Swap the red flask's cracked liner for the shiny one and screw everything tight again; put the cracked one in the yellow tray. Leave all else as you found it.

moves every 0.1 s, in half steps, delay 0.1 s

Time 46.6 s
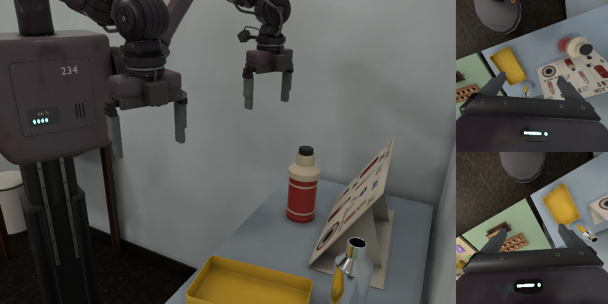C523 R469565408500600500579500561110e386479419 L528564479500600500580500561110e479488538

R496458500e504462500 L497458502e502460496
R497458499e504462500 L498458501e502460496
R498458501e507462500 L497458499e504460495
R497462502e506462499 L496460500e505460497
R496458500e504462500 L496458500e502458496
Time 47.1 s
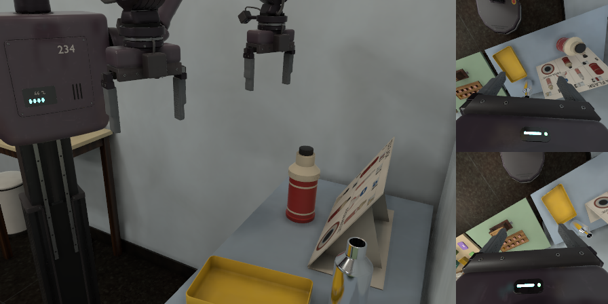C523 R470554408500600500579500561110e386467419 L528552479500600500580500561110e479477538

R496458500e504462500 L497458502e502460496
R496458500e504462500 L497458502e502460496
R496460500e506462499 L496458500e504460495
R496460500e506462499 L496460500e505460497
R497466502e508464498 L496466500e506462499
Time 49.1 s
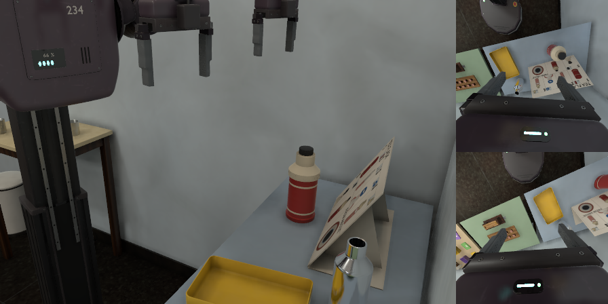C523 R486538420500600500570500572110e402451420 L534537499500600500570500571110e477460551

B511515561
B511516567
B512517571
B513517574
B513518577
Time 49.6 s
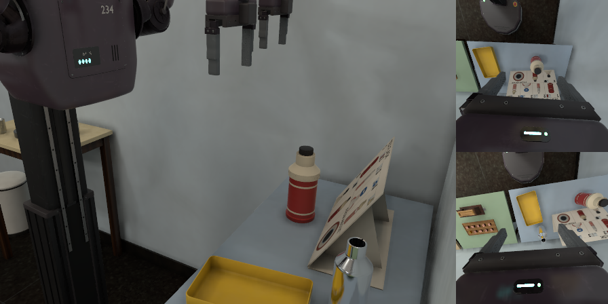C523 R510538449500600500549500587110e429451426 L536537538500600500549500587110e468460573

B513519579
B514519580
B513519579
B513519578
B513518575
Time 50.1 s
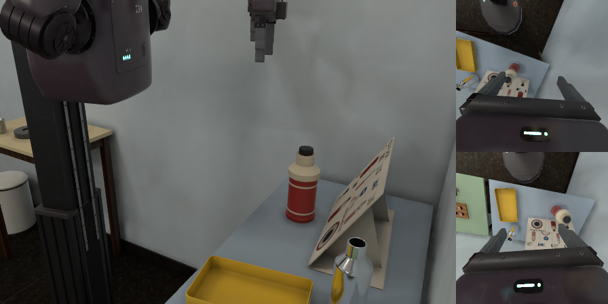C523 R528538489500600500520500598110e457451443 L525537581500600500520500598110e449460594

B513517573
R495498496 B512516569
B511515563
B510513557
B509512551
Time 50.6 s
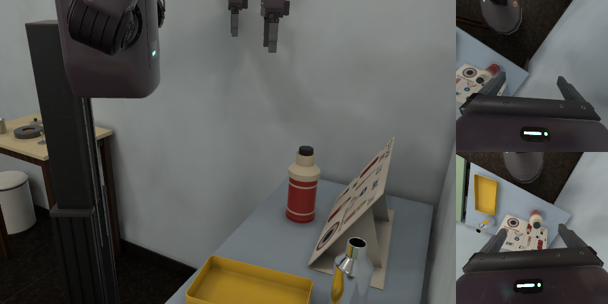C523 R532538525500600500494500600110e476450462 L506537614500600500494500600110e430460607

B507510544
B506509536
B505506527
B504504519
B502502511
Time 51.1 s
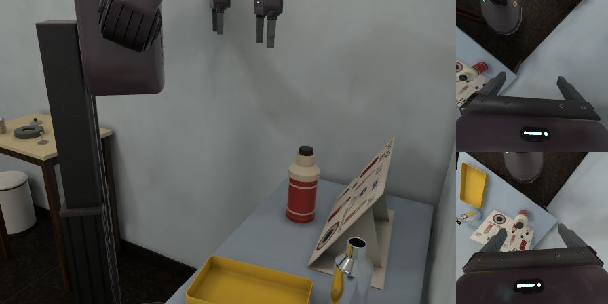C523 R531538543500600500482500598110e483450473 L494537628500600500482500598110e420460611

hold
hold
hold
hold
hold
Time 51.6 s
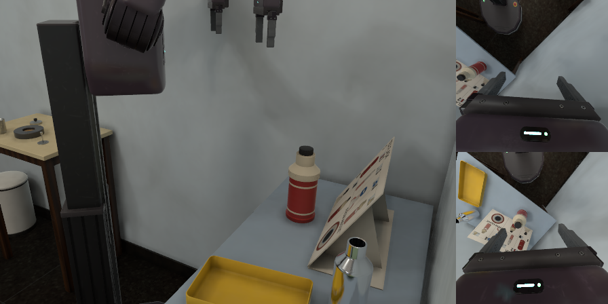C523 R531538544500600500481500598110e484450474 L493537628500600500481500598110e419460611

hold
hold
hold
hold
R499504494500512500475 L499502491497506499500
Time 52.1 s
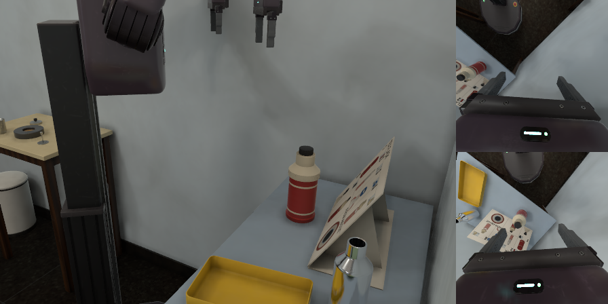C523 R531538544500600500481500598110e484451475 L493537628500600500481500598110e419460611

R503510494500530500500 L503510485494516497500
R509520492502554499500 L509522472488530495500
R514528487502578499500 L515532461483542491500
R516534484500594500500 L520546447478558485500
R518538483500602500500 L525554435474570478500
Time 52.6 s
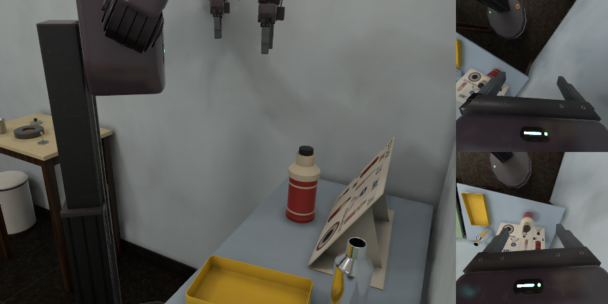C523 R534544542500600500539500592086e492454473 L497545620504599485516514598110e418466617

R518538483500606500500 L528560428474572471500
R517538481500606500500 L527562427475570466500e499556542
R515538482500604500500 L527564424480564461500e497558539
R516536484500604500500 L528566426485556458500
R518538483500606500500 L529566427489550453500
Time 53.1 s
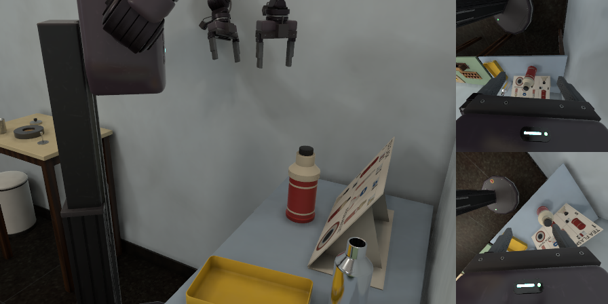C523 R539554538499600500597501525085e503461470 L504561602516590460572517567110e417479626

R518538483499606498500 L530564429493546448500
R518538483499606498500 L530564429498542445500
R517538481500604500500 L529566430504540442500
R517538481500606500500 L530566432509538439500
R516536484500606500500 L531566434512534437500
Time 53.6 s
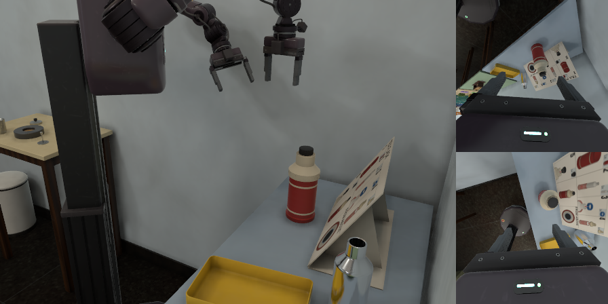C523 R545566534500600500564500423085e517475466 L515582581541574446591469526110e418497635

R516538484500604500500 L531566434518530436500
R518538483499604498500e523542496 L532566435523526436500
R518538483499606498500e520540495 L530566436529522435500
R516538484500606500500e519540493 L528566437533520434500
R516538484502604499500e513530499 L529566439540516433500
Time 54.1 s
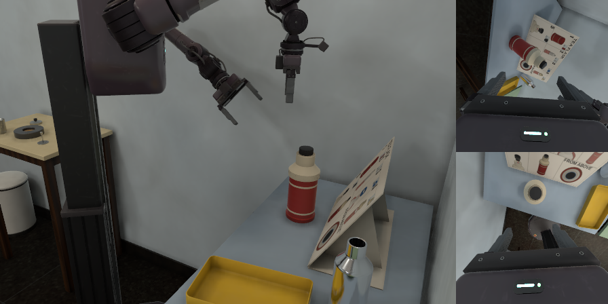C523 R550576530500600500478500402085e522485463 L523598565564555446563422496110e423518638

R518538483500606500500e513534499 L529568439545512434500
R518536483500606500500e515542498 L528568437549508437500
R518538483500604500500e512534500 L528568437554504438500
R518538483500606500500e510530501 L529570439561500441500
R518536483499606498500e511538498 L527570438564498447500
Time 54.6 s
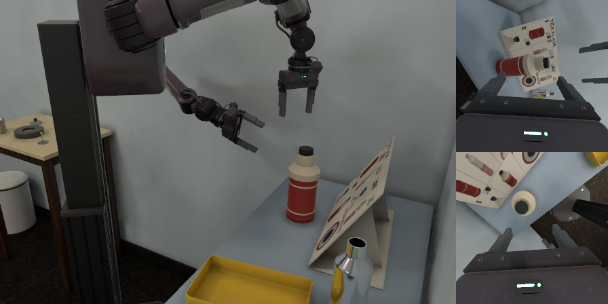C523 R556588526500600500403500477085e527496461 L533618546587528460503416446110e425564621

R516538484500604500500e509536499 L527572438568496454500
R516538484500606500500e506530503 L527572438569494460500
R518538483500606500500e507536500 L525570439570492469500
R516538484500604500500e508546498 L524568442568492477500
R516536484500600500500e507548496 L519556449558494485500
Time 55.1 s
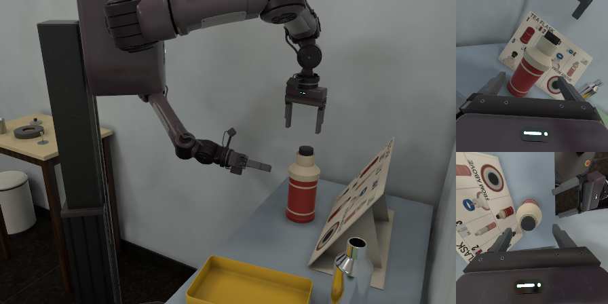C523 R562599522499600500429500570085e529506460 L541638530597515479485468406110e435586592

R515532486499594498500e505542497 L515544459548496491500
R510526490499574498500e503530501 L509534472535496496500
R506516494502552499500 L506522483523498496500
R502508496502532499500 L501512490513498499500
R501504497500516500500 L500506496507498500500
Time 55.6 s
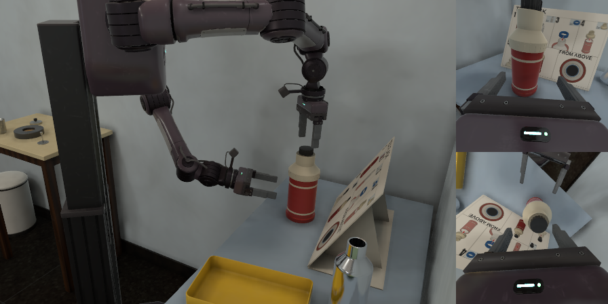C523 R565606519500600500484500599085e530514458 L544646522598515486486499401110e440590578

L499502498
hold
R497498499500500500500
hold
hold
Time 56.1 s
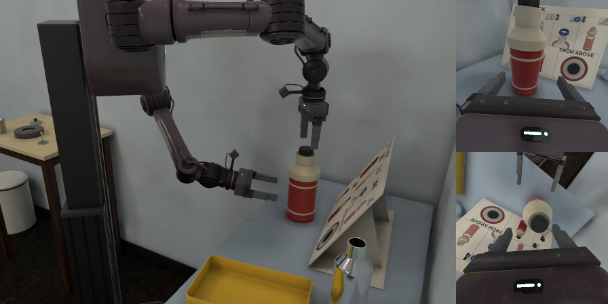C523 R565606519500600500486500599085e530514459 L544647522598515487487500401110e440590577

hold
R495498499 L497498499
L496498500
hold
R496498498
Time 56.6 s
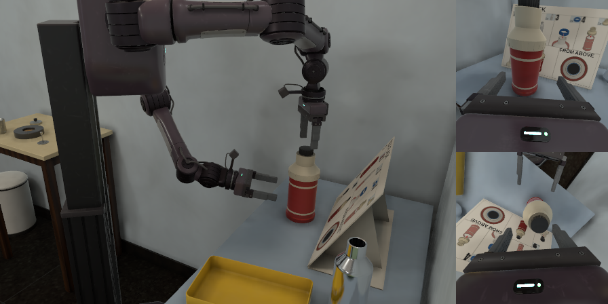C523 R565606519500600500486500599085e530514458 L544647522598515487487500401110e440590578

hold
R497498499
R498502504500502500500 L505500501
R497508511499506498500 L517504509
R497522518499512498500 L536508514
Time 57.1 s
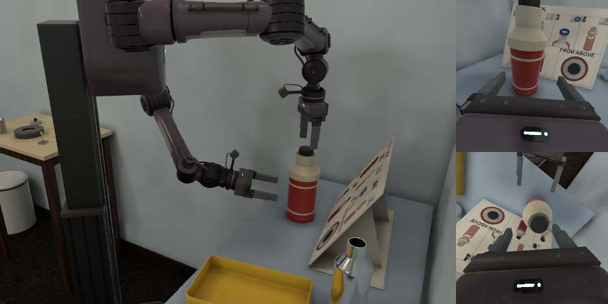C523 R565607520500600500488500599085e530515460 L546647523598515487487500401110e441590577

R499538522500522500500 L558510512
R497550518500526500500 L573510506
R498556508500528500500 L579506496
R497550499502524499500 L568504490
R498536497502518499500 L552502490
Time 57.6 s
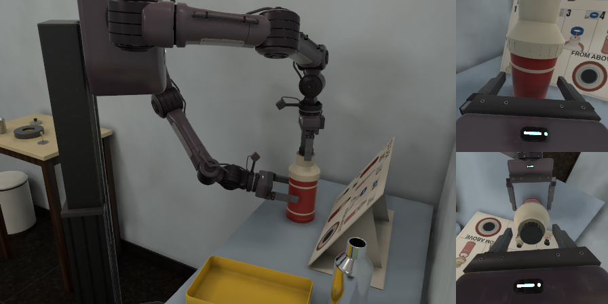C523 R565621524500600500511500599085e529524465 L565650524598515487487500401110e454589568

R496522498500512500462 L534500494500500500469
R496514500500506500500 L520498498
R496506500 L509500499
R497500499499502498500
hold
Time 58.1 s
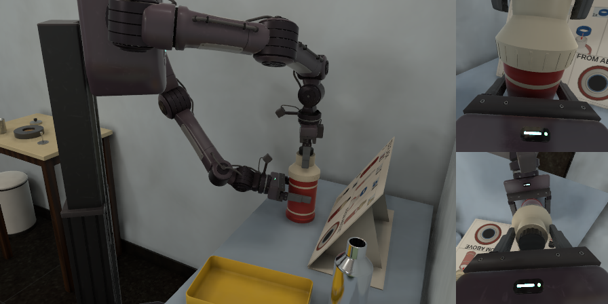C523 R565624524500600500518500598059e528527466 L571651523598515487487500401090e459587563

hold
hold
hold
R497498499500476500500 L497498499500504500500
R497498499500448500500e499482510 L496498498500506500500
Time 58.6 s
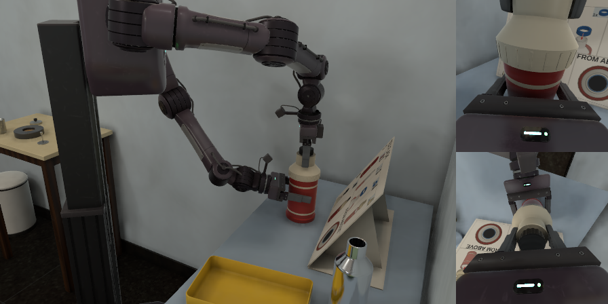C523 R565624524500600500516500599058e528527466 L571651523598515487487500401090e459587563

R497498499500418500500 L498498497502512499500
R497498499500394500500 L497498495500516500500
R498498501500386500500 L497498495500516500500
R497498502500388500500e498472520 L495498496500514500500
R497498499500388500500 L495498496500512500500
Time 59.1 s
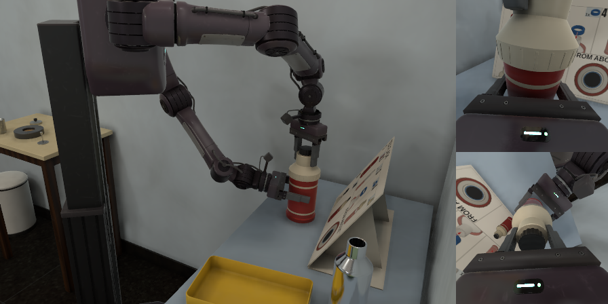C523 R565624524500600500434500575058e529521468 L571651523596515478477500403090e459587568

R499498498500386500500 L496498493500512500500
R499498498500388500500e497494511 L496498493500514500500
R499498498500388500500e500508504 L496498493500514500500
R499498498500388500500e499504505 L497498495500512500500
R499498498500388500500e500504507 L499498494500512500500
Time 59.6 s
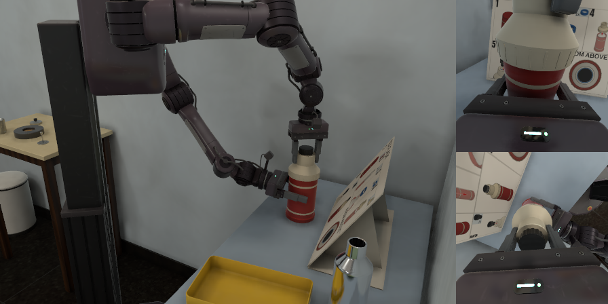C523 R565624524500600500406500467058e528516470 L571651522593515466465500406090e461586575

R497498499499388498500e500502507 L496498493500514500500
R497498499500388500500e498502508 L497498495502514499500
R498498501500388500500e499504510 L497498495500512500500
R498498501499388498500e497508506 L498498497500512500500
R497498499499388498500e499506505 L497498495502514499500
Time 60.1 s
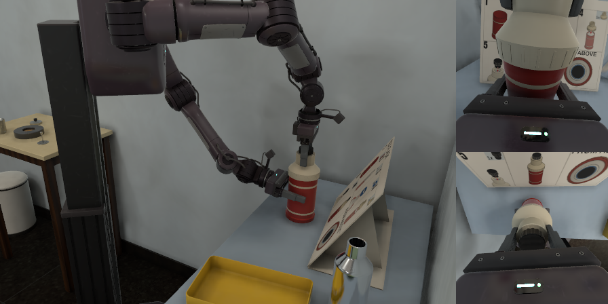C523 R565624524500600500484500401058e528516470 L570651521588515455455499411090e462584578

R499498498500388500500e500504507 L499498494502514499500
R500498500500388500500e499504510 L500498496502512499500
R498498501499388498500e499502510 L498498497500512500500
R497498499499388498500e500502507 L498498497500512500500
R497498499500386500500e500504507 L498498497502514499500
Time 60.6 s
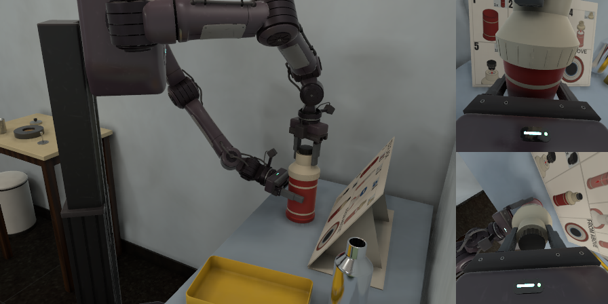C523 R565624524500600500579500439058e528516470 L570651520582515445444500417090e465583581

R497498499502388499500e499502503 L498498497502514499500
R497498499502388499500e499500505 L498498497502512499500e513492499
R497498499500386500500e500504507 L498498497500512500500
R496498500500388500500e500506504 L495498496500512500500
R497498499502392499500 L496498498500512500500e515490494
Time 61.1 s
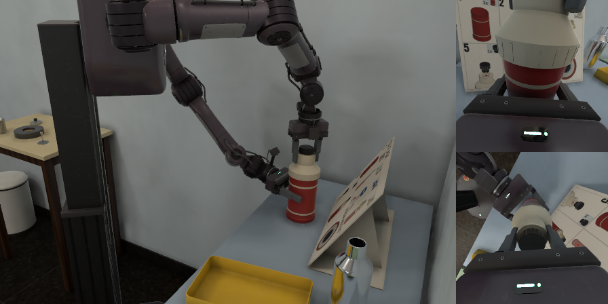C523 R565624524500600500595500532058e528515471 L570651520576515436436500423090e467581582

R497498499502400499500e499484510 L498498497500512500500
R499498498500428500500 L498498497500508500500
R497498499500458500516
R496498498502480499500 L495498496502502499500
hold
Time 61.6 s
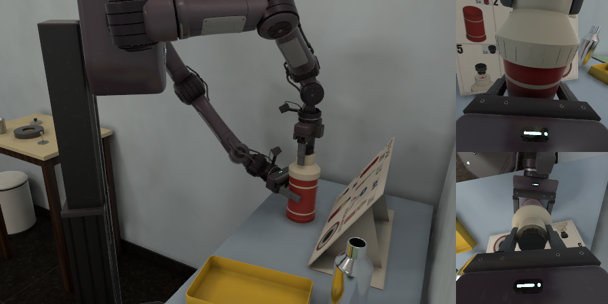C523 R565623524500600500553500585058e528512472 L570651520571515431430500428090e470580581

hold
hold
hold
R498498497500504500500
R499498498500524500500 L498498501500498500500
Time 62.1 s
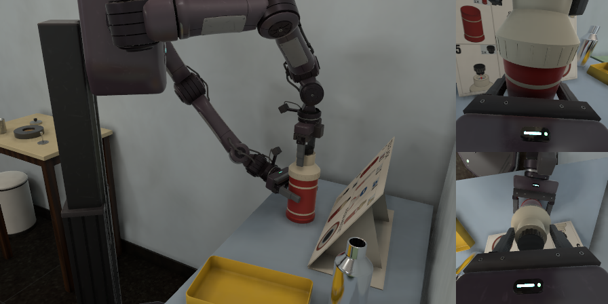C523 R565623524500600500554500584074e528512472 L569651519571515431430500429090e470580581

R497500499500550500500 L498498501500494500500
R496500498500578500500 L500498500500490500500
R496498498500600500500 L501498502500488500500
R498498497500610500500 L499498503500488500500
R498500497500612500500 L499498503500488500500
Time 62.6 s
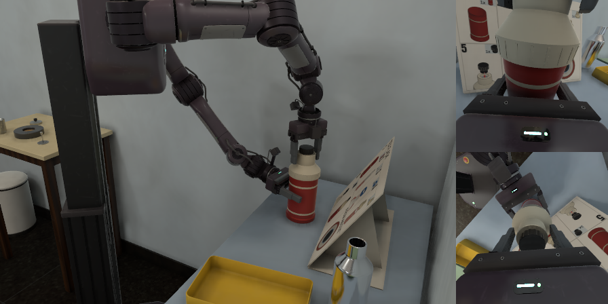C523 R565623524500600500598500522074e528518469 L570651520576515437436500423090e468581581

R497500499500612500500 L498498501500488500500
R497498499500612500500 L499498503500486500500
R497498499500612500500 L498498501500488500500
R496498498500612500500 L498498501500488500500
R498498497499612498500 L500498500500488500500
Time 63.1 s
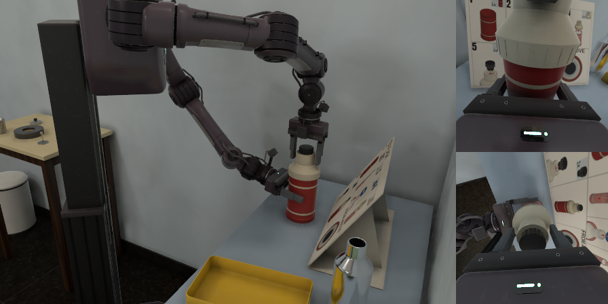C523 R565623524500600500565500424074e528526466 L570651521583515446446500416090e464583580

R499500498499612498500e497516506 L500498500500488500500
R497500499500610500500e497504506 L498498501500488500500
R497498499502612499500e501504506 L498498501500488500500
R497498499502612499500e501504506 L499498503500488500500
R496498498500612500500e498504504 L501498502500486500500
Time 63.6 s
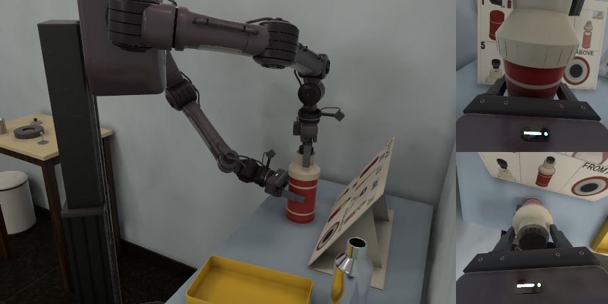C523 R565624524500600500465500406074e528528465 L570651521589515456456500410090e462585578

R496498498500612500500e499504505 L501498502500486500500
R497498499500612500500e498500508 L498498501500488500500
R497498499500612500500e499498510 L498498501500488500500
R497498499500612500500e498502508 L498498501500488500500
R497498499500612500500e498502508 L499498503500488500500
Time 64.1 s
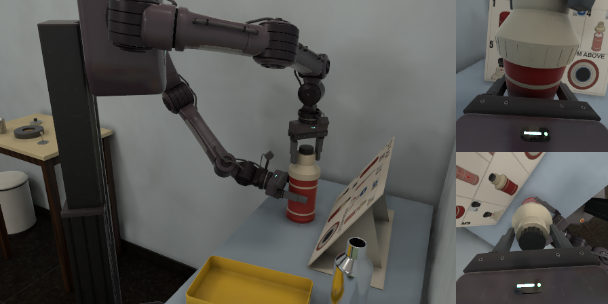C523 R565623524500600500401500487074e528528465 L571651522593515467467500406090e460586573

R497498499500612500500e498500508 L498498501500488500500
R497498499500612500500e498502508 L498498501500488500500
R496498498500612500500e499502505 L498498504500488500500
R496500498500614500500e499500505 L499498503500488500500
R499498498500612500500 L499498503500488500500
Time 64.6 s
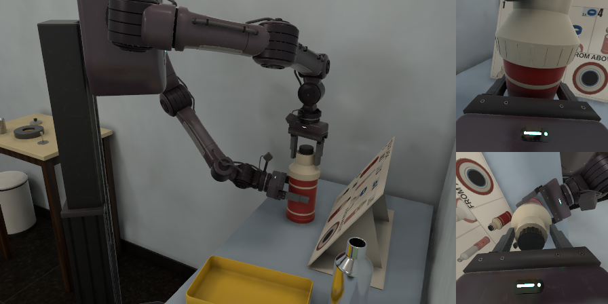C523 R565624524500600500442500582074e528528465 L571651522596515478478500402090e459587568

R497498499500608500500e496516505 L498498501500488500500
R496500498500600500473 L498498501500488500500
R497498499502572499500 L498498501500492500500
R496498498500540500500 L498498501500496500500
R497498499500518500500
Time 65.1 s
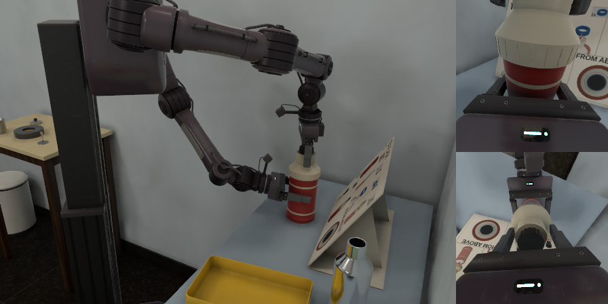C523 R565623524500600500515500599074e528532465 L571651523598515486486500401090e459587563

hold
hold
hold
hold
hold
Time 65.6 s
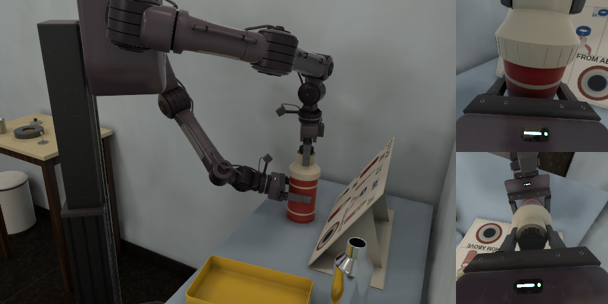C523 R565623524500600500518500598058e528532465 L571651523598515487486500401090e459587563

R497498502500476500500 L497498499500502500500
R497498502500448500500 L497498499500506500500
R497498502500420500500 L496498498502510499500
R497498502500400500500e501476509 L498498497502512499500
R497498499500390500500 L499496494500512500500
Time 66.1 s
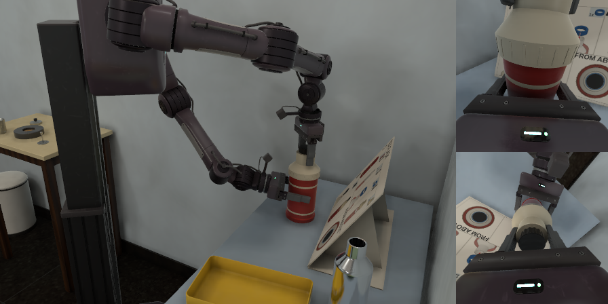C523 R565623524500600500462500592058e528529465 L571651523597515481481500402090e459587567

R497498499500388500500 L497498495500512500500
R497498499500388500500 L497498495500514500500
R497498499500388500500e498468517 L497498495500514500500
R497498499500388500500 L497498495500512500500
R497498499500388500500 L497498495500512500500
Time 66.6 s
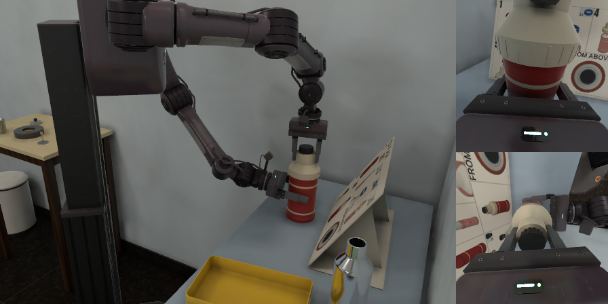C523 R565623524500600500402500520058e529522467 L571651522594515471471500404090e459587572

R497498499500386500500 L496498493500514500500
R497498499500388500500 L498498492500514500500
R497498499500388500500 L499498494500512500500
R497498499500388500500e500492512 L497498495500512500500
R497498499500388500500e500506504 L497498495500514500500
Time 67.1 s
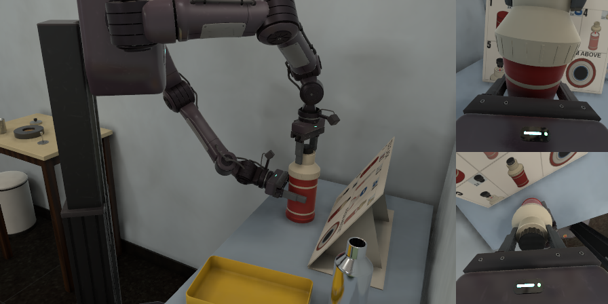C523 R565623524500600500445500417058e528515470 L570651522590515459459500409090e461585577

R497498499500388500500e502508503 L499498494500514500500
R497498499500388500500e500506504 L499498494502514499500
R497498499500388500500e499502505 L498498497502512499500e515492505
R497498499500388500500e498500508 L498498497502512499500
R497498499500386500500e500502507 L498498497500512500500
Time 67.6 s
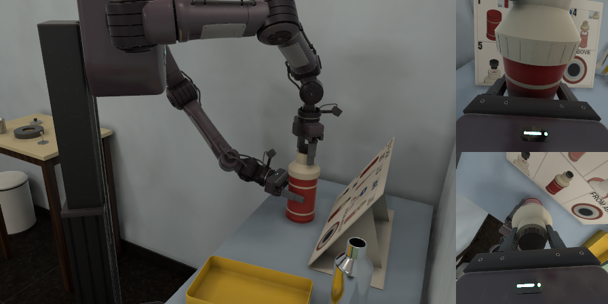C523 R565623524500600500547500412058e528515470 L570651521585515449448500414090e464583580

R497498499500388500500e500506504 L498498497500512500500
R497498499500388500500e500506504 L498498497502514499500
R499498498500386500500e500504504 L498498497502514499500
R499496498500388500500e499502505 L500498496500512500500e516490495
R499496498500388500500e500498507 L498498497500512500500
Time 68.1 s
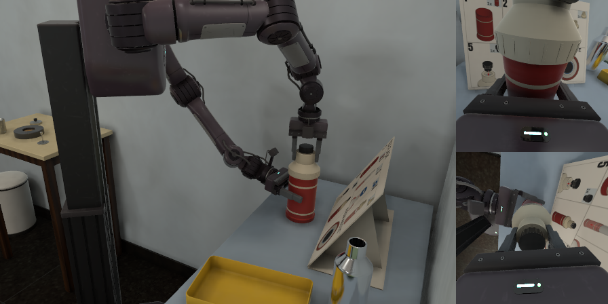C523 R565623524500600500600500500058e528515470 L570651520578515439438500421090e467582582

R497494499500388500500e499492510 L498498497500512500500
R497494499500392500500 L495498496502512499500
R497492499500400500500 L495498496501510502500
R497492499500428500500 L496498498500508500500
R497496499500458500500
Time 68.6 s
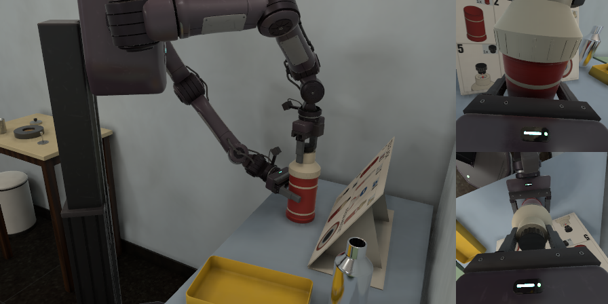C523 R565622524500600500560500580058e527509472 L569651520571515432431500428090e470580581

R498498497500482500500 L499498498500502500500
hold
hold
hold
R499498498500500500500
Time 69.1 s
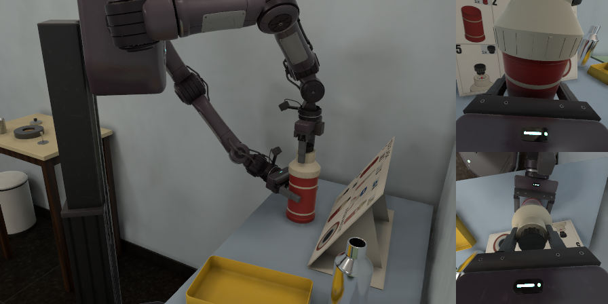C523 R565622524500600500553500585058e527509473 L569651520571515431430500428090e470580581

R497490499500502500500 L497498499500500500520
R497478499500506500500
R498454497502514499500
R496428498500524500500
R495420491500530500500
